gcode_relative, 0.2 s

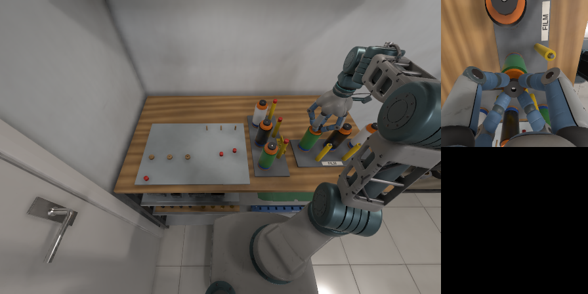R 495 -212 167, 1 0 -100, -68 73 0, 25, tips 0 -24 156, 22 0 157, 0 20 157, -22 0 157. Base. Head 2 55. Camera 12 166 686, 57 2 -82, 3 -100 0

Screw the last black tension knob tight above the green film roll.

G91 G1 X1.0 Y0.3 Z-0.1 A-0.1 B0.4 C-22.9 S10.5
